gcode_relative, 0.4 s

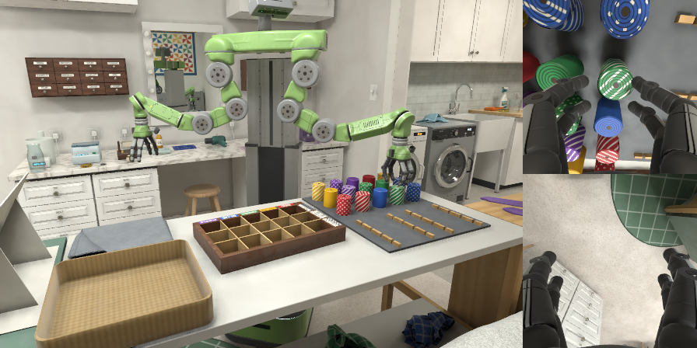R 179 -559 173, 0 0 -100, 100 2 0, 126, tips 18 -74 147, 18 74 147, -18 74 147, -18 -74 147. L 93 580 110, 0 0 -100, 73 69 0, 51, tips 19 34 146, 18 -34 147, -18 -33 147, -18 33 147. Base. Camera 1583 441 535, -92 -28 -27, -28 96 -1

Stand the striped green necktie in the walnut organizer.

T1 G91 G1 X0.1 Y0.1 Z0.0
T2 G91 G1 X4.2 Y9.5 Z-30.9 A0.0 B0.0 C0.0 S51.2
